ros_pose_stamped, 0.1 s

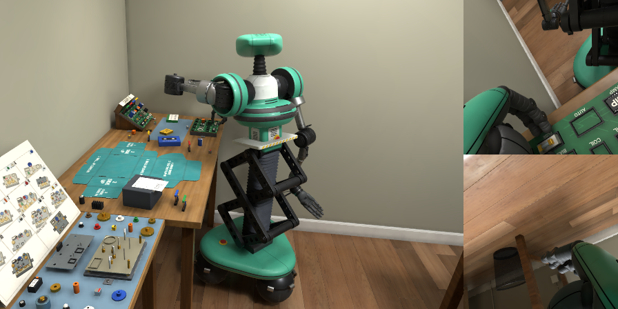R -200 -287 452, -95 32 -1, -20 -63 -75, 96, tips 15 -12 123, 21 106 124, 4 106 125, -13 107 122, -28 104 102. L 405 -46 844, 23 14 -96, 66 70 26, 24, tips 15 -26 124, 24 -62 125, 6 -67 125, -10 -41 60, -22 -41 54. Base. Camera -1123 1292 1546, 66 -64 -41, -67 -74 7
right_pose: {position: {x: -0.1999, y: -0.2871, z: 0.4517}, orientation: {x: -0.686, y: -0.185, z: 0.586, w: 0.389}}
right_gripper: {position: 0.0960}
right_thumb: {thumb_x: 0.0150, thumb_y: -0.0121, thumb_z: 0.1230}
right_index: {index_x: 0.0211, index_y: 0.1057, index_z: 0.1242}
right_middle: {middle_x: 0.0040, middle_y: 0.1064, middle_z: 0.1253}
right_ring: {ring_x: -0.0125, ring_y: 0.1068, ring_z: 0.1216}
right_little: {little_x: -0.0281, little_y: 0.1044, little_z: 0.1022}
left_pose: {position: {x: 0.4055, y: -0.0463, z: 0.8442}, orientation: {x: 0.369, y: 0.919, z: 0.111, w: 0.081}}
left_gripper: {position: 0.0242}
left_thumb: {thumb_x: 0.0147, thumb_y: -0.0255, thumb_z: 0.1243}
left_index: {index_x: 0.0236, index_y: -0.0622, index_z: 0.1248}
left_middle: {middle_x: 0.0062, middle_y: -0.0671, middle_z: 0.1252}
left_ring: {ring_x: -0.0101, ring_y: -0.0410, ring_z: 0.0600}
left_little: {little_x: -0.0223, little_y: -0.0411, little_z: 0.0544}
base: {forward: 0.0000, left: 0.0000, turn_left: 0.000}

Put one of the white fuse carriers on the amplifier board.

right_pose: {position: {x: -0.1998, y: -0.2871, z: 0.4516}, orientation: {x: -0.686, y: -0.185, z: 0.586, w: 0.389}}
right_thumb: {thumb_x: 0.0149, thumb_y: -0.0120, thumb_z: 0.1231}
right_index: {index_x: 0.0211, index_y: 0.1056, index_z: 0.1242}
right_middle: {middle_x: 0.0039, middle_y: 0.1063, middle_z: 0.1253}
right_ring: {ring_x: -0.0126, ring_y: 0.1067, ring_z: 0.1216}
left_pose: {position: {x: 0.4056, y: -0.0464, z: 0.8469}, orientation: {x: 0.369, y: 0.919, z: 0.111, w: 0.081}}
left_gripper: {position: 0.0246}
left_thumb: {thumb_x: 0.0152, thumb_y: -0.0275, thumb_z: 0.1244}
left_index: {index_x: 0.0237, index_y: -0.0676, index_z: 0.1258}
left_middle: {middle_x: 0.0062, middle_y: -0.0672, middle_z: 0.1252}
left_ring: {ring_x: -0.0101, ring_y: -0.0400, ring_z: 0.0624}
left_little: {little_x: -0.0213, little_y: -0.0396, little_z: 0.0581}
base: {forward: -0.0001, left: 0.0000, turn_left: 0.000}
